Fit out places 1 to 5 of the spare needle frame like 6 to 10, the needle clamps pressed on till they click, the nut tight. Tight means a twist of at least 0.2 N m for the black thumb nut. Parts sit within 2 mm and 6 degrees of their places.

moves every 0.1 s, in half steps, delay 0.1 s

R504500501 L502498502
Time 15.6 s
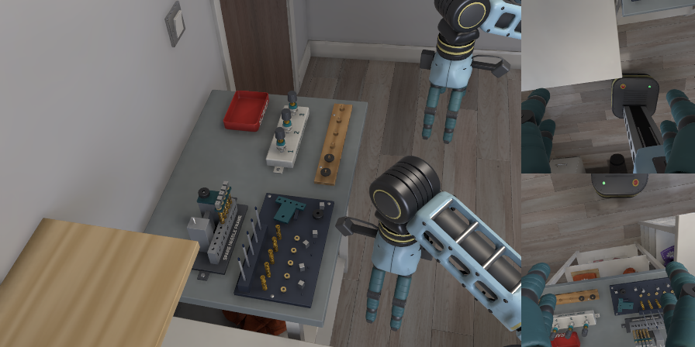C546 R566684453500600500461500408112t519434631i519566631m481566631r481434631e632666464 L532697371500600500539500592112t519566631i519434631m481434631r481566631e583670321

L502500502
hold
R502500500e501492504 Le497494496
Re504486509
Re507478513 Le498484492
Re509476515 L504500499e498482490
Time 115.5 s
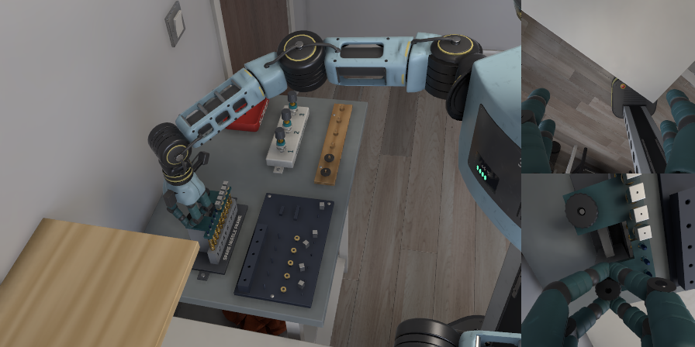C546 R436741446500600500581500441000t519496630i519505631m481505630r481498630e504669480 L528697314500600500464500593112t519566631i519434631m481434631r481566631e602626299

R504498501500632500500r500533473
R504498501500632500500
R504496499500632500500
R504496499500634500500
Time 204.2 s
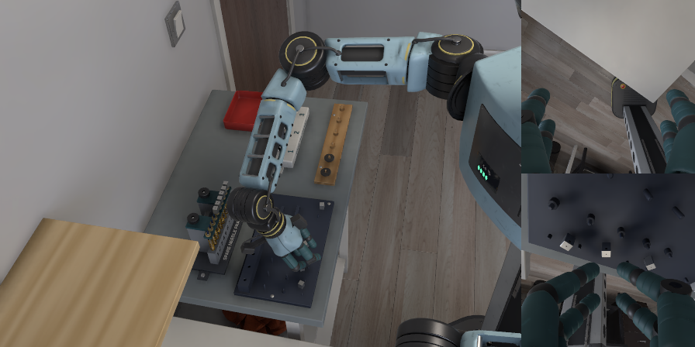C546 R497756427543590509480500598017t518484631i519517631m481516631r481483631e504671483 L528697314500600500464500593112t519566631i519434631m481434631r481566631e602626299

hold
hold
R502512502
R502522502e498506488
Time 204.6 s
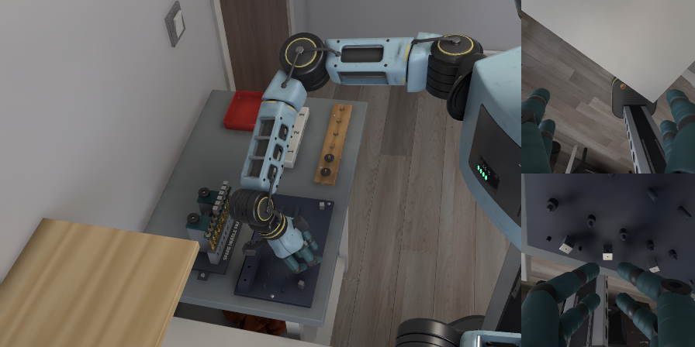C546 R497757427543590508480500598017t518484631i519517631m481516631r481483631e504672483 L528697314500600500464500593112t519566631i519434631m481434631r481566631e602626299

R502528502
R502524500
R502516502
hold
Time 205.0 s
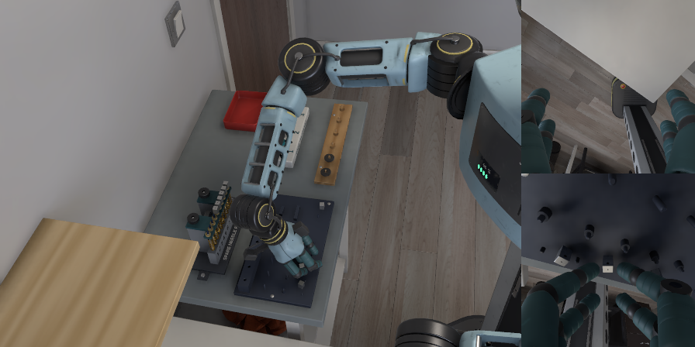C546 R497762427543590508480500598017t518484631i519517631m481516631r481483631e504673481 L528697314500600500464500593112t519566631i519434631m481434631r481566631e602626299

hold
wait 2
Rt500506500i500495500m500495500r500505500
hold
Rt500506500i500494500r500505500
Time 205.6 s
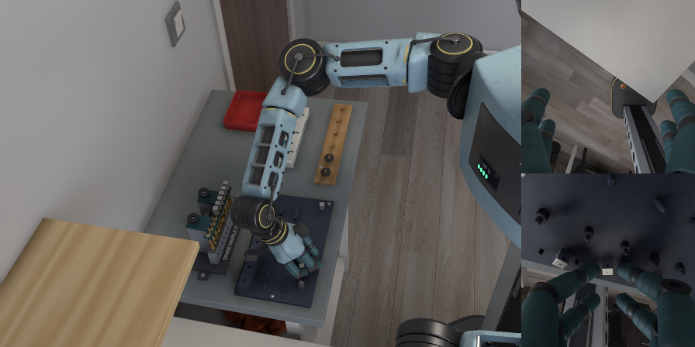C546 R498762427543590508480500598014t518485631i519516631m481515631r481484631e504674481 L528697314500600500464500593112t519566631i519434631m481434631r481566631e602626299

Rt500506500i500494500m500495500r500505500
Rt500501499i500499499m500495500r500505500
Rm500495500r500505500
Rm500495500r500505500
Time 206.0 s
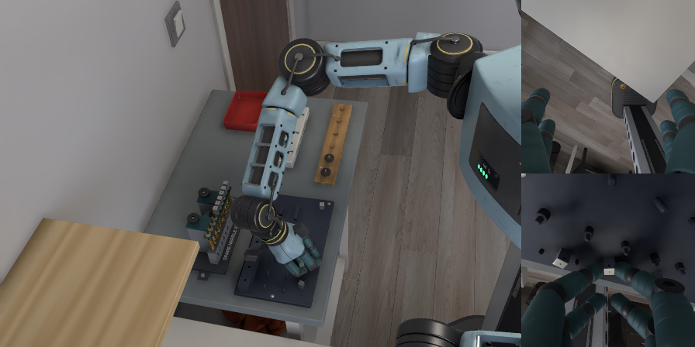C546 R497762427543590508480500598007t518490632i519513632m481509631r481491631e504674481 L528697314500600500464500593112t519566631i519434631m481434631r481566631e602626299

Rt500508497i500489496m500493496r500507496
Rt500518492i500474487m500479487r500521487
Rt500526485i500463476m500468476r500532475
R502490500t500526484i500461473m500467474r500534474
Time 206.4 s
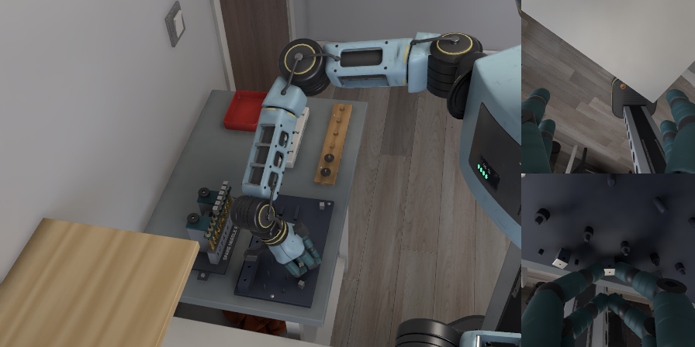C546 R497762427543590508480500598005t518491631i519512631m481505630r481494630e504674481 L528697314500600500464500593112t519566631i519434631m481434631r481566631e602626299

R502476500
R500468502500490500500m500468475
R500472502500468500500
R498480502500446500500
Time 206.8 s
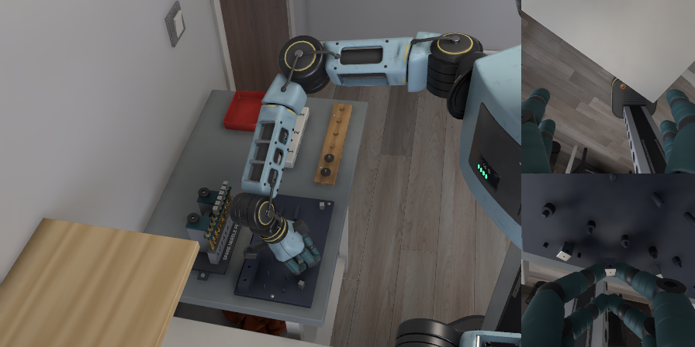C546 R497759427543590509479500598004t518492630i519512631m481505629r481495630e504672482 L528697314500600500464500593112t519566631i519434631m481434631r481566631e602626299

R498490500500430500500
R496496501502420500500
R496498501502416500500
R496498501500416500500e491490457
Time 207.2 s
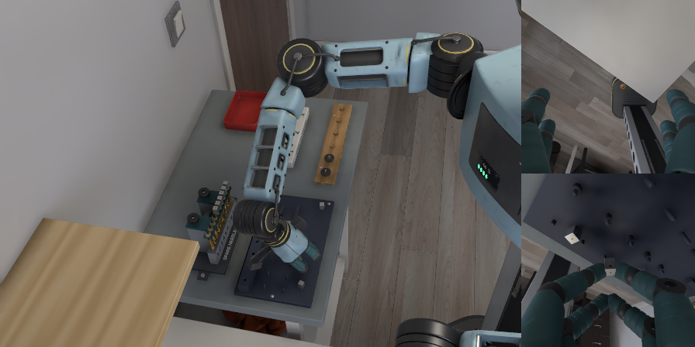C546 R497757427536590525443500582004t518493630i519512631m481505629r481495630e503671476 L528697314500600500464500593112t519566631i519434631m481434631r481566631e602626299

R496500501500416500500
R496506501500428500500
R496520501500450500500
R498530500500474500500
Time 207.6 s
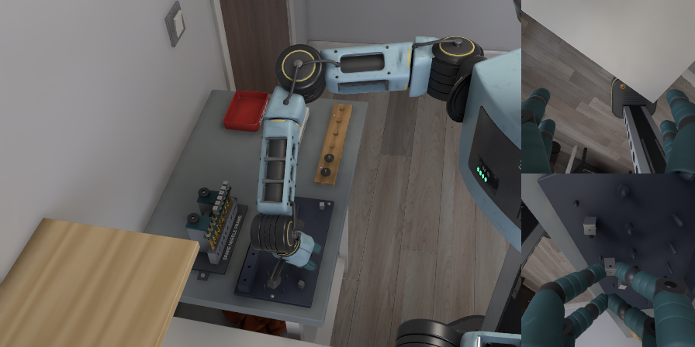C546 R495757428519590540410500543004t518493630i519512631m481505629r481495630e502669470 L528697314500600500464500593112t519566631i519434631m481434631r481566631e602627299

R500530502
R502520502
R502510502
R502502502498500502500t500524486i500460472
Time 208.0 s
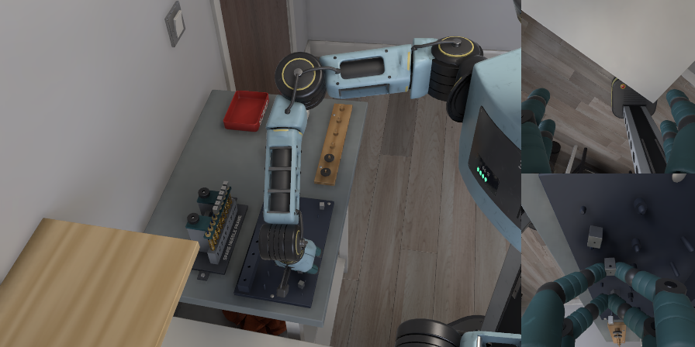C546 R495762428515590542405501532004t518493630i519512631m481505629r481495630e502672468 L528697314500600500464500593112t519566631i519434631m481434631r481566631e602627299

hold
hold
hold
Rt500513494i500478489m500482489r500518489
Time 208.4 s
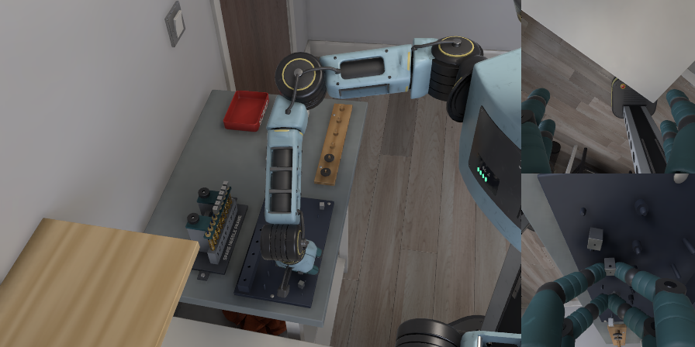C546 R495762428514590541405500532004t518492630i519512631m481505629r481495630e502672468 L528697314500600500464500593112t519566631i519434631m481434631r481566631e602627299

Rt501500500i500501500m500501500r500501500
R502496502t500498500i500502500m500502500r500498500
Rt500496500i500504500m500504500r500496500
R500496502t500494500i500505499m500507500r500492500
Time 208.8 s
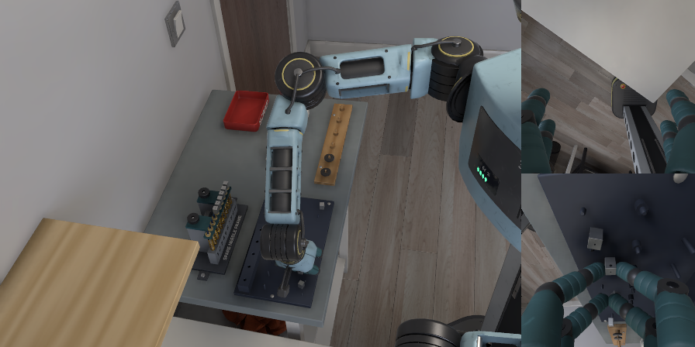C546 R495762428514590541405500532009t519490631i519515632m481507630r481493630e502672468 L528697314500600500464500593112t519566631i519434631m481434631r481566631e602627299

R500494502t500494500m500507500r500492500
R500478502i500500499m500506501r500494501
R502462502500504500500i500498500r500496501
R504460499500526500500m500502501
